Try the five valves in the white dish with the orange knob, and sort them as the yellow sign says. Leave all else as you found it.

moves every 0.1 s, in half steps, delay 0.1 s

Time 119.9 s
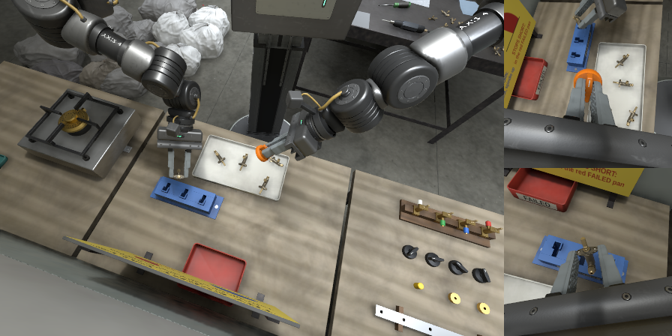C564 R453659313485562423402478501028e404586369 L514627317433574498529529591010e612545343

R464526498462534482500e526484474
R474514500476518488500e554432448
R480504498484510494500e564436446
R480506498486510494500e556472458
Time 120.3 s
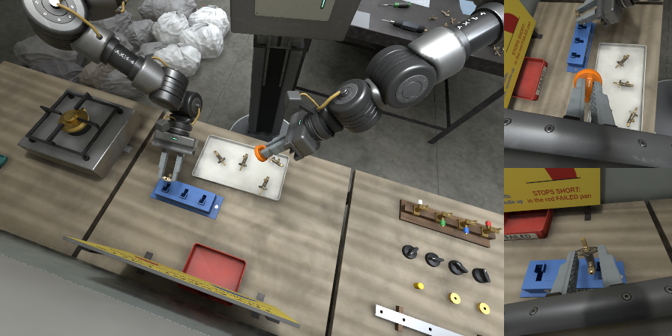C564 R447662312476546415403491522028e414577361 L514626317433574498529529591010e612546343

R482510500484508494500e542504470
R482512500484508494500e522518484
R482512500484508494500e510528494
R486508500488506494500e506524496
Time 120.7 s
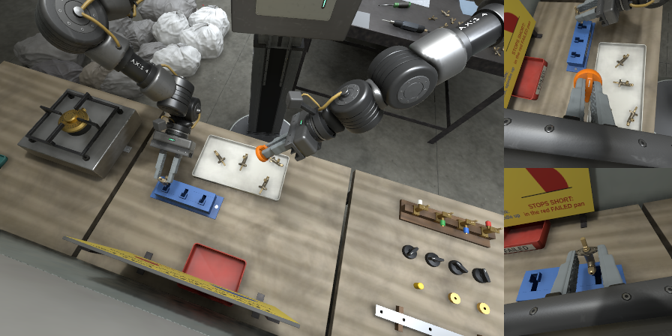C564 R443664312473538411404498528028e420579357 L513626317433574498529529591010e612546343

R496504502492502496500e508516496
hold
hold
hold
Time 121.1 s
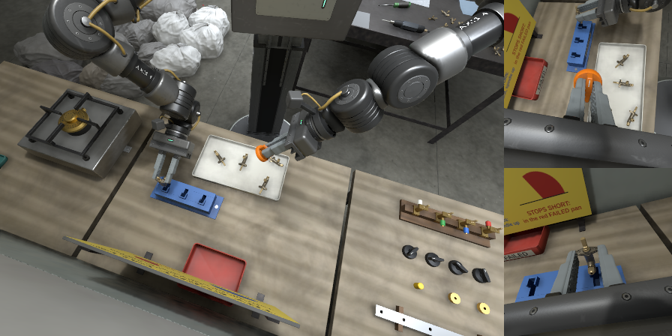C564 R443664312473535410404501529028e421582356 L514626317433574498529529591010e612546343

hold
R500504498502500500500
R500508496504500500500
R500510496
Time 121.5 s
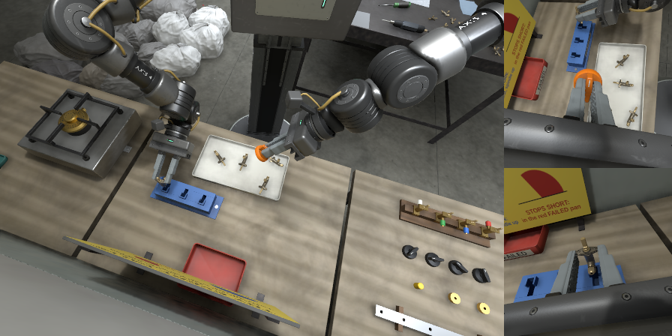C564 R442665312473536411404501529028e422581355 L514627317433574498529529591010e612546343

R500510498502500500500
R500512500
R500512502
R500510502
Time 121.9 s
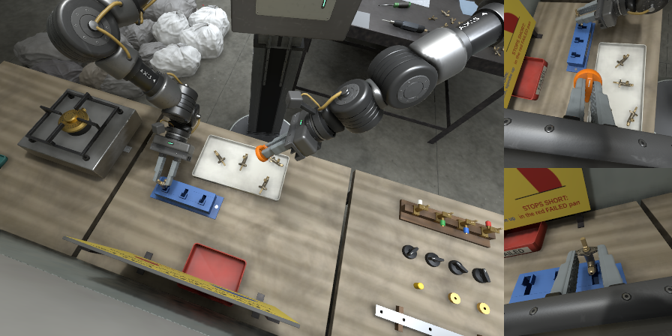C564 R442668311473537411404500529028e424582354 L514627317433574498529529591010e612546343

R500510500
R500512500
R500512500
R500512500
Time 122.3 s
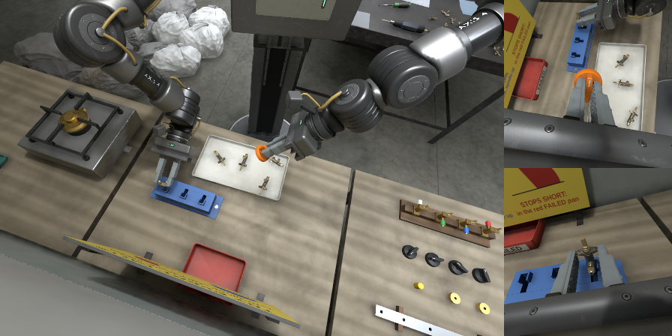C564 R442670311473537411404500529028e426585353 L514627317433574498529529591010e612546343

R500512500
R500512502
R500510502
R500510500
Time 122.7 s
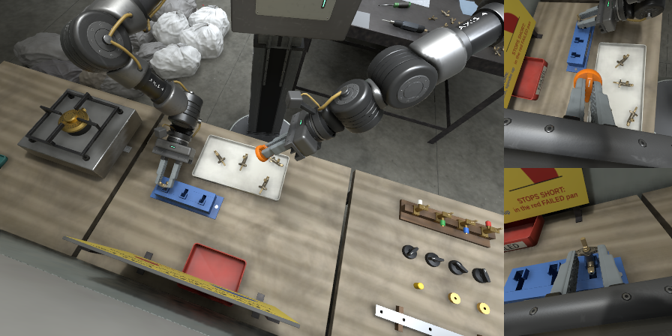C564 R442673312473537411404500529028e428587353 L514627317433574498529529591010e612546343

R500512500
R500512500
R500512502
R500512500
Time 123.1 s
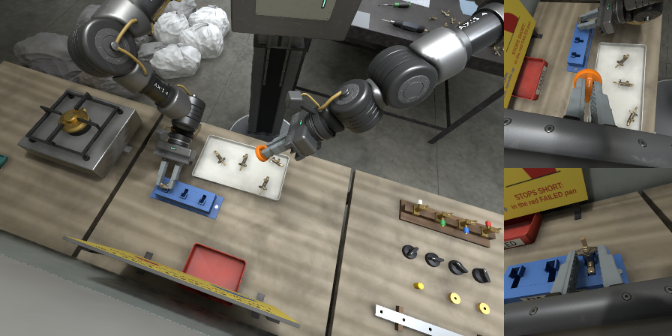C564 R442675312473537411404500529028e430590352 L514627317433574498529529591010e612546343

R500512500
R500508500
hold
hold
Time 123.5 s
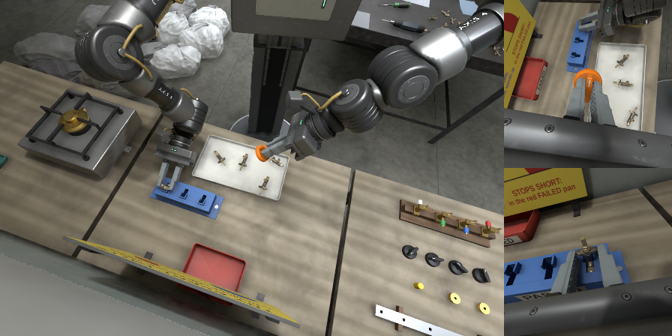C564 R442677311473537411404500529028e432592351 L514627317433574498529529591010e612546343

R500500500500500500511
hold
hold
hold
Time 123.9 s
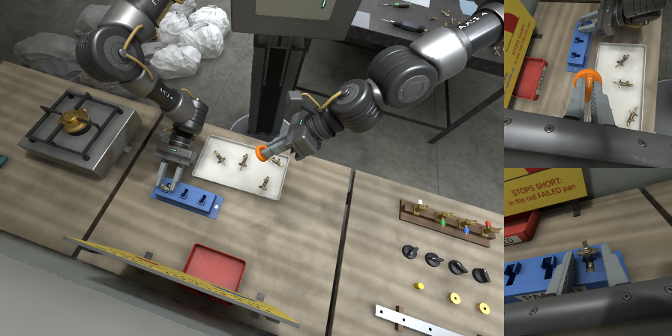C564 R442677311473537411404500529039e432592351 L514626317433574498529529591010e612546343

R500498502e496508502
R504478514504506482500e480478506 L518478500502500498500
R512452528508514456500e470432508 L542450500502498496500
R526436538510520438500e468398510 L558430500
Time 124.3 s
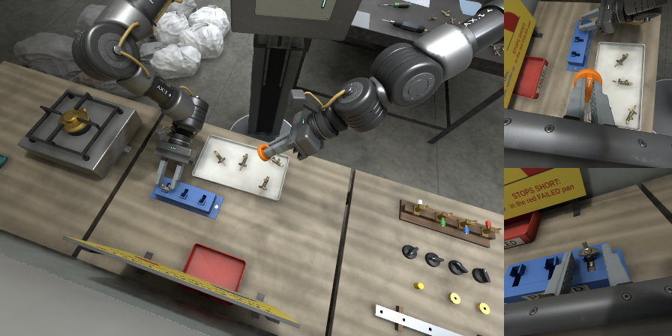C564 R443673314475543414407513534039e428587352 L517622317434575498528528592010e616542345

R546434542514522434487e460400518 L562428502500498496500
R574454538518522434500e460454524 L544448502
R598478533522522434500e476500516 L520476500502500498500
R614502531526522436500e514504490
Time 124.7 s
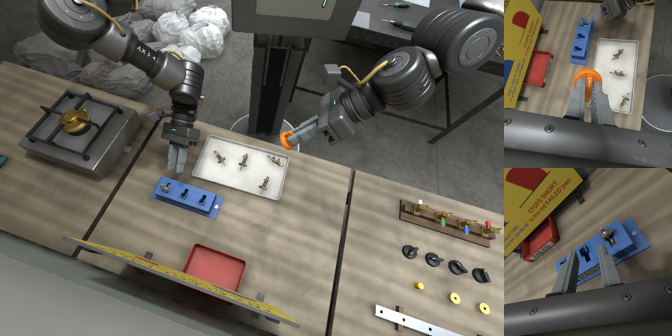C564 R457663322487563423428547551026e422576356 L527611318435576498528527592010e623535351

R620506527528524440500e540490476
R626508529532528446500e562482468
R628506533534532450500e570486466
R626506535534536454500e576486470
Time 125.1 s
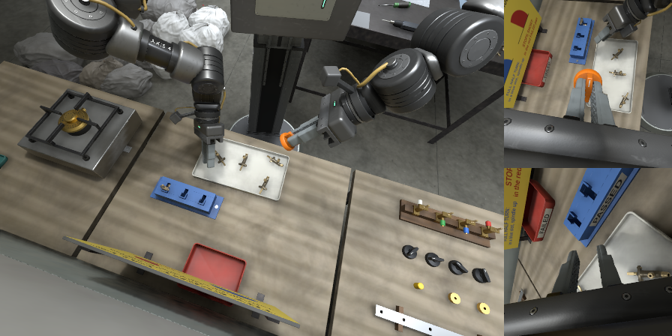C564 R482665328502580440462556574026e434573350 L526612317435576498528527592010e623535350

R620506533534540456500e574494472
R616510531538546460500e576496476
R612516531540552466500e574510480
R606522529540558472500e576522482
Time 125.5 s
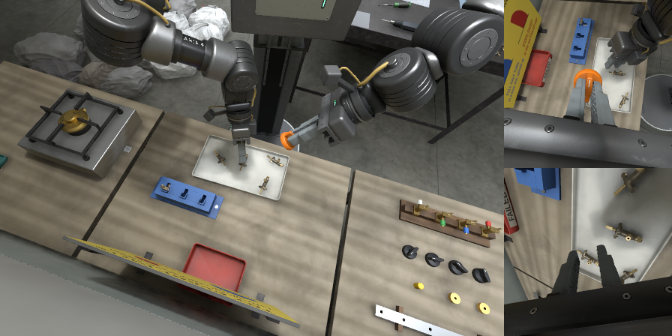C564 R507667334510592461504539592026e450573345 L526612317435576498528527592010e623535350

R598530529542564476500e574532484
R592536529544572480500
R586538528546576484500
R560528520532556490500
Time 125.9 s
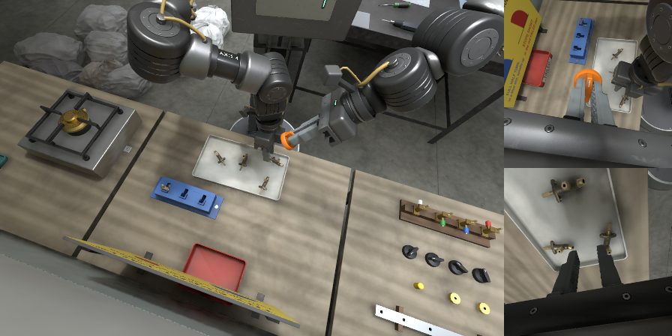C564 R526674340510599486553507585026e464581342 L526612317435576498528527592010e623535351

R528514510516526496500
R506502502
hold
hold
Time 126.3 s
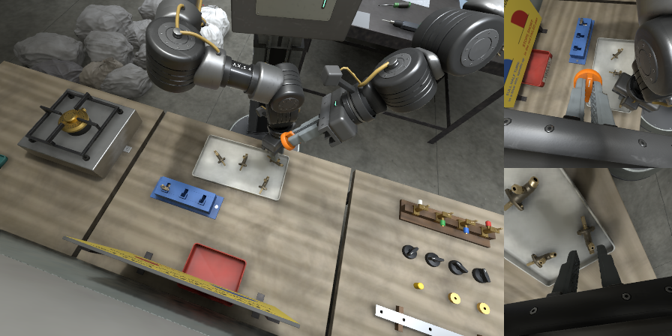C564 R530676341510599492562500578026e467583342 L526612317435576498528527592010e623535350

R500524498498502498497
R500546498498504498497
R500556498
R500546498
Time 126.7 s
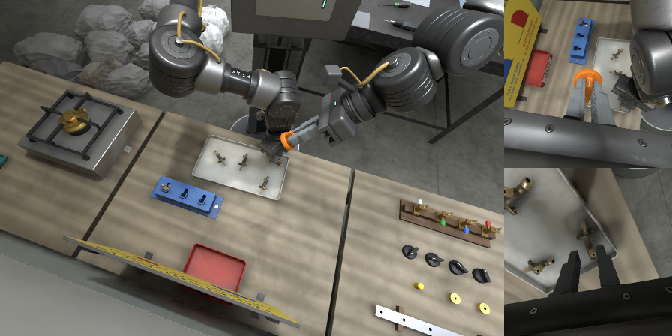C564 R530683341511599491564500577023e467590343 L526612317435576498528527592010e623535350

R500530500
R500516502e502504500
Re504498500
hold
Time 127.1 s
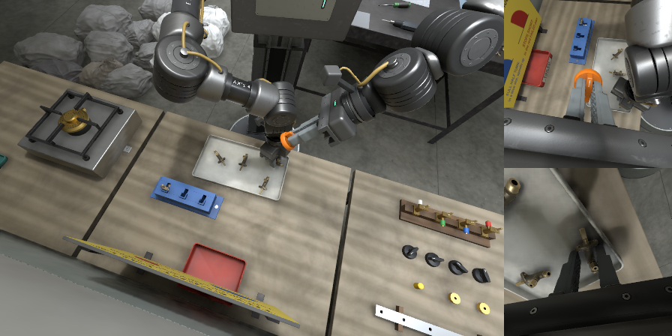C564 R530688341511599491564500577023e468592343 L526612317435576498528527592010e623535351

hold
R498500500500500500477
hold
R500500500
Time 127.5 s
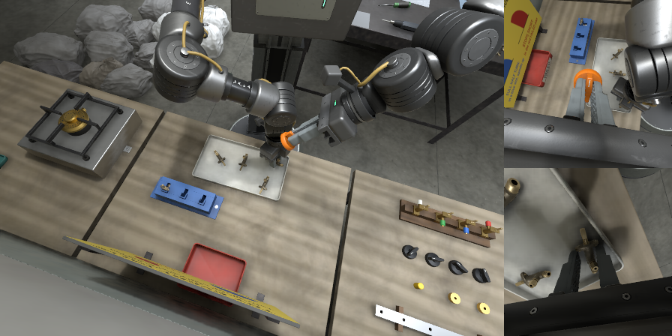C564 R530688341511599491564500577011e468592343 L526612317435576498528527592010e623535350

hold
hold
hold
R498472498496484500500
R494446496492464498500
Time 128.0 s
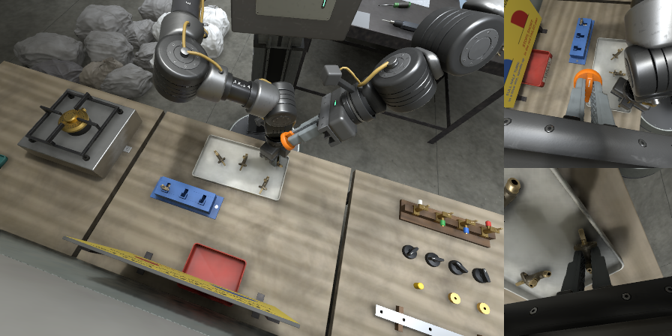C564 R530686341511599490561501580010e467591343 L526612317435576498528527592010e623535350

R490436492486438496500
R488442492482420496500e454446500
R484446488478408498500e454444502
R482452486474404498500e448450506
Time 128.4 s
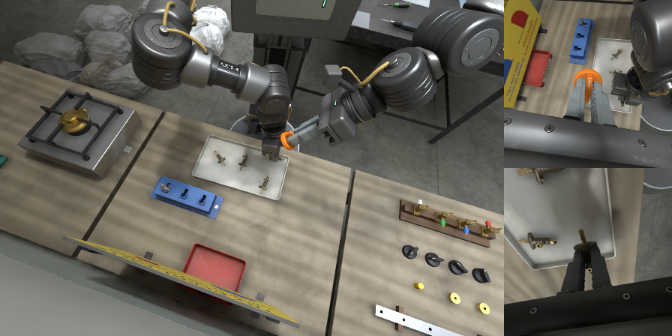C564 R528673339520597486512511599010e459579343 L526611317435576498528527592010e623535350

R476462484470406500500
R470464478468404500500
R464472476464404502500
R460476474462406502500
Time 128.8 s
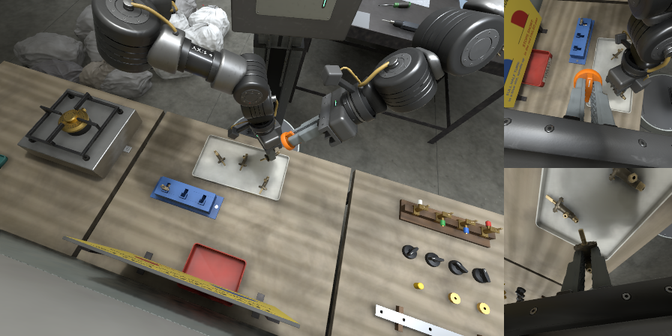C564 R522666335531593482449532580010e445573346 L526612317435576498528527592010e623535350

R458478474458408504500e426484526
R458478474456408506500
R460478474454410506500
R460478474452412508500 L494504500
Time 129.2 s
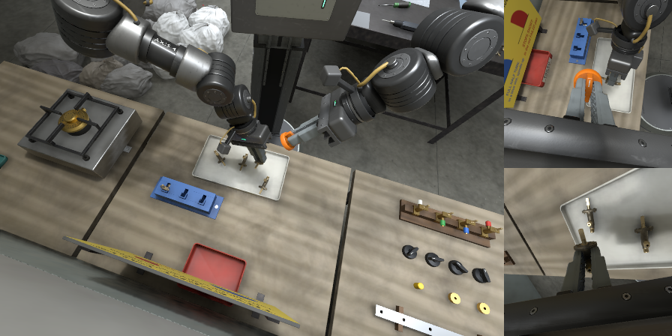C564 R513662329541588477413546521010e430571351 L526612317435576498528527592010e623535350

R458478474450412508500e434494536 L468532500500500502500
R458478474448414510500e440492536 L438562502500502504500
R456478472444416510500e442494538 L426580500500502506500
R458478472442418510500e446498538 L428580498500500506500
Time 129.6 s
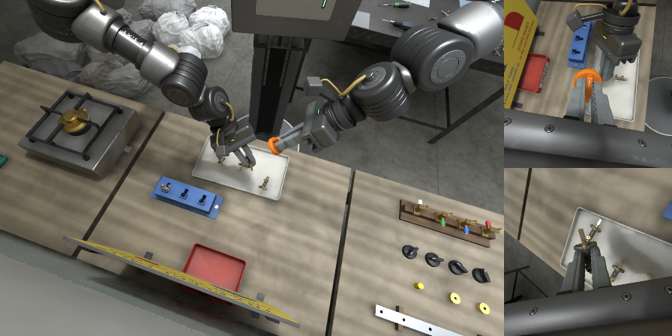C564 R505657324551582473419534452010e417570359 L516622317433574499529527592010e614543345

R458478474440420512500e450500538 L446574496500500506500
R462474474438422514500e454500536 L464566496500500506500
R462474474434424514500e454510538 L480560494502502506500
R464478476438430512500e456520538 L486554492502502506500
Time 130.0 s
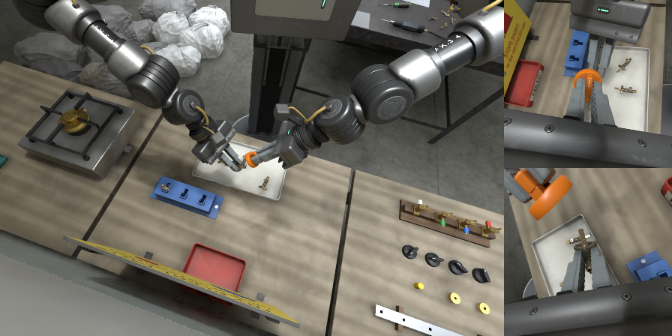C564 R496652318560574470458496409010e407570367 L507636316430572500528527592010e607555340

R474488486458454508500 L492538494500500504500
hold
R500498500
hold
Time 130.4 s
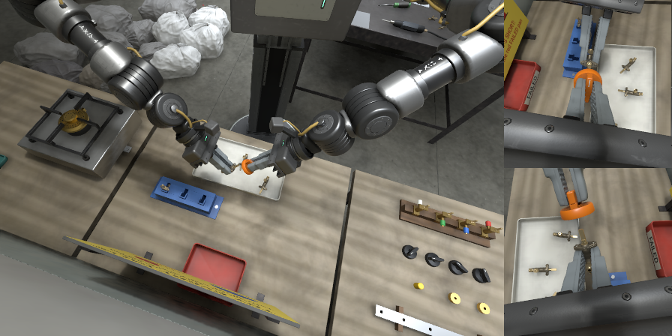C564 R493651316564571469478478405010e403572370 L506641315429570500528528592010e606560338

hold
hold
hold
L498500498
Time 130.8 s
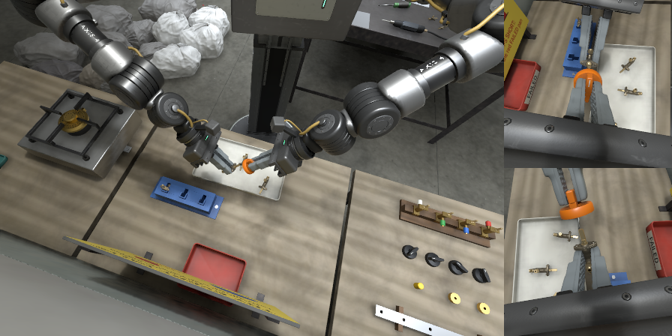C564 R493651316563571469478478405010e403572370 L506641315429570500528528592010e606560339

hold
hold
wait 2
L496500502502502504500
L492500504504504510500
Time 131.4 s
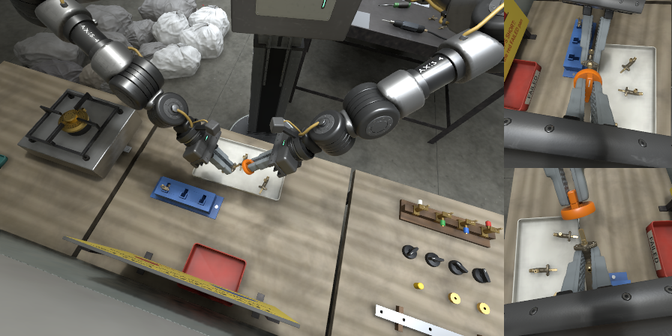C564 R493651316563571469478478405010e403572370 L506641315429570500528528592010e606560338

L488500504504504516500
L488498502504504518500
L488498504504504518500
L486498504504506518500
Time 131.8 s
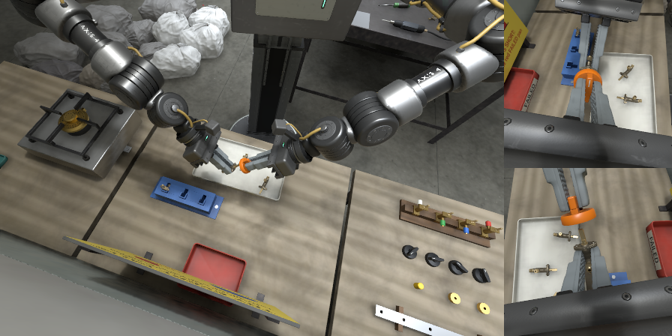C564 R493651316563571469478478405010e403572370 L504641316422562504528528592010e609567337

L488500504504504514500
L490504502
L494502500
L494500500
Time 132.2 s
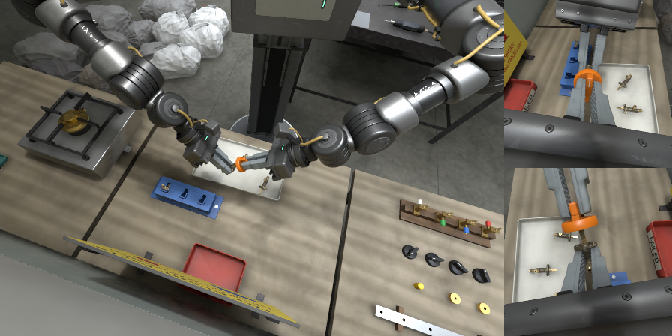C564 R493651316563571469478478405010e403572370 L501641316417556507527528592010e609571337

L494498502
L496500506
L496500508
L494498506498500496500
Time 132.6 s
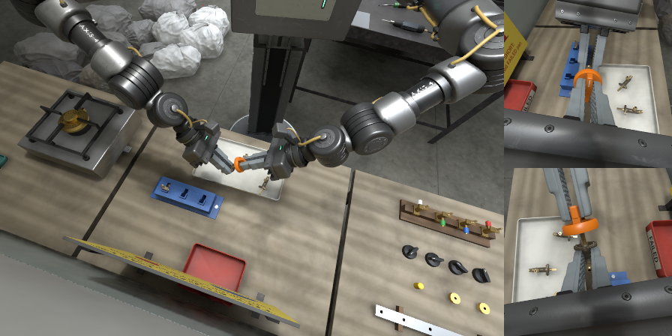C564 R493651316563571469478478405010e403572370 L501641316418556507527528592010e609571337

L492496504498498490500
L490496504496496482500
L488496504494496476500
L490498504492494472500
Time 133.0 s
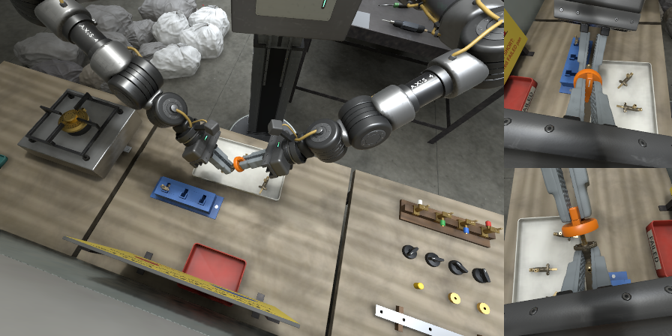C564 R492651316564571469478478405010e403572370 L500641317424564504528528592010e603564338

L492502504494494474500
L494504502496496484500
L496508500498498492500
L498510498
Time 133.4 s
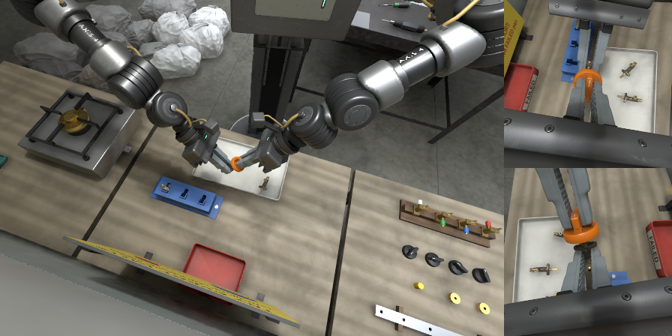C564 R492651316564571469478478405010e403572370 L499642317435576498529527592010e596557339

L496510500e488502500
L494510500
L492510500
L490510502
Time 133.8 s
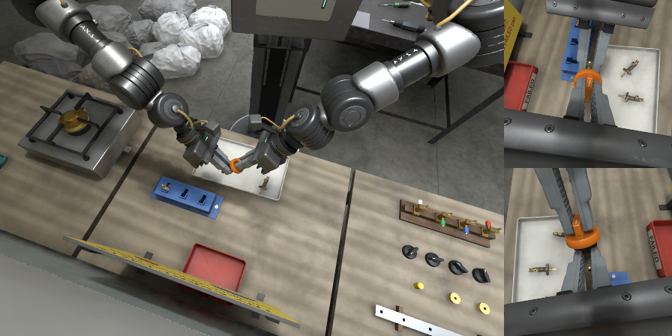C564 R492651316563571469477478405010e403572370 L498643317435576498529527592010e594558339

L490512500
R508492500498498498500 L488514500
L488516500
L486518502
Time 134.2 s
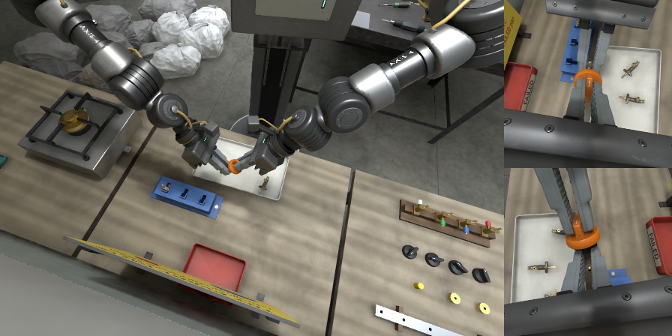C564 R491652316562572469477478405010e403572370 L497644316435576498529527592010e593559339

L484520502
L482520502
L482522502
L482524502
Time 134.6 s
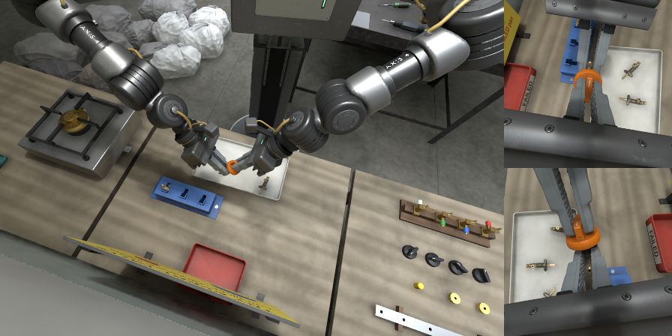C564 R491653316561573469477478405011e404572370 L496646317435576499529526592010e592560339

R500498500500500500500 L502498500500500500500
hold
L500500502
hold
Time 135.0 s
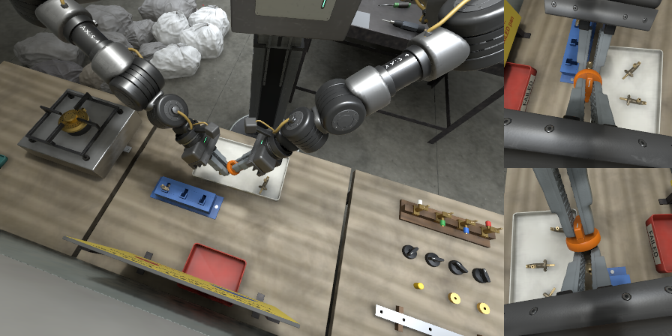C564 R491653316560573469477478405010e404572370 L496646317435576499529526592010e592560338

hold
hold
L502500500526468502500
L502500500552434502500
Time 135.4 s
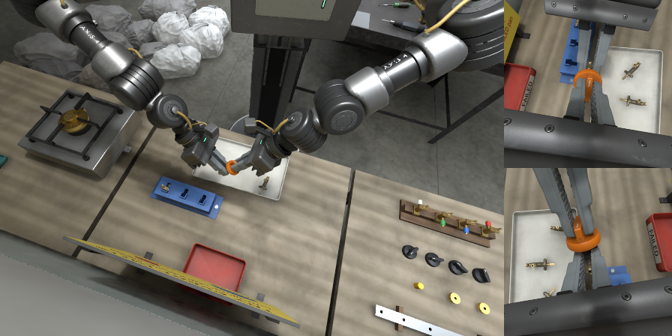C564 R491653316560573469477478405010e404572370 L496646317435576498527525593010e593561338

L502500500566416502500
L502500500564418502500
R500500500 L500500500548438502500
L500500500534456502500
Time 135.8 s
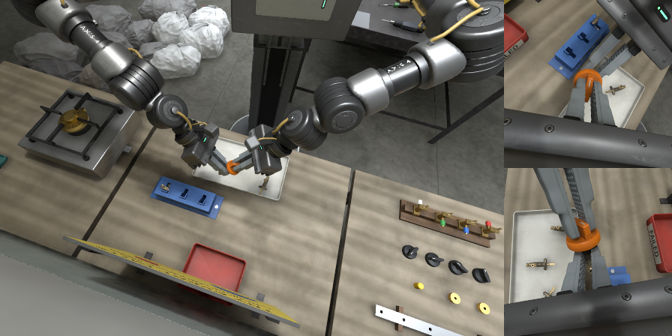C564 R491653316561573469478478405010e404572370 L496646317435576496474483595010e596567337

L500500500524468502500
L502500500522470502500
L502500500520470500500e502500500
L500500500522468500500
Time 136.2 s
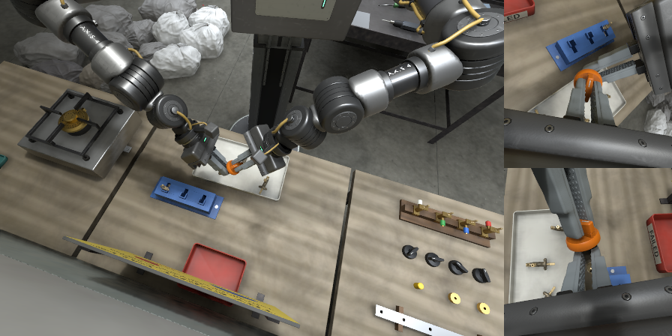C564 R491653316561573469478478405010e404572370 L496646317435576495453466581010e597569337

L500500500530458500500
R498500500500504500500 L500500500540448502500
R500500500 L502500500544442502500
L502500500542444502500
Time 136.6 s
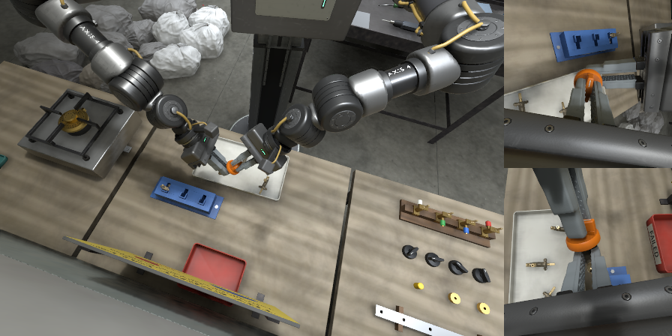C564 R491653316561573469478478405010e403572370 L496646317436577494433449553010e598573337

L502500500530458500500
L500500500518474500500
L500500500512482500500
L500500500512484500500
